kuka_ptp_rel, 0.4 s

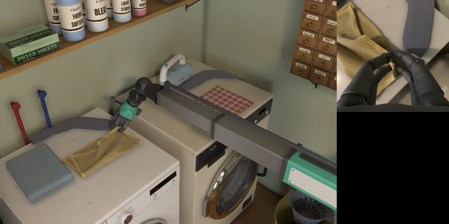R joints -1 252 252 25 -68 38, 1122 125 44, 36 41 -84, 74 -67 0, 0, tips 18 -2 147, 18 7 147, -18 9 147, -18 -7 146. Torso joints 771. Camera 73 839 1062, 57 -56 -60, -71 -70 -2

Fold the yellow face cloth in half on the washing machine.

GRIP(23.4)
SET_thumb({thumb_x 0.0, thumb_y -46.2, thumb_z 20.1})
SET_index({index_x 0.0, index_y 54.7, index_z 31.9})
SET_middle({middle_x 0.0, middle_y 53.9, middle_z 30.7})
SET_ring({ring_x 0.0, ring_y -55.2, ring_z 30.7})
